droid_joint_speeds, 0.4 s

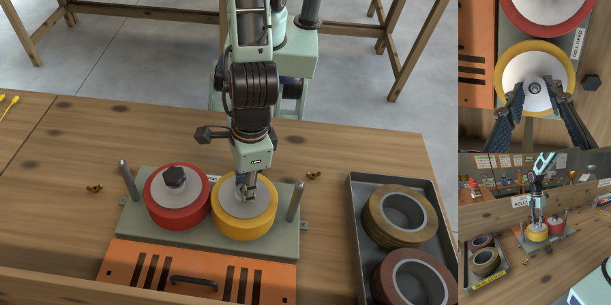R joints 17 33 23 102 -17 48 -98, 523 10 138, 0 0 -100, -92 -38 0, 36. Torso joints 388. Base. Camera 909 30 729, -63 -9 -77, -15 99 1

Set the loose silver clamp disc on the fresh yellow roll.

[0.00, -0.01, 0.00, 0.00, 0.00, 0.01, 0.00, 0.82, 0.000, 0.000, 0.000, 0.000]
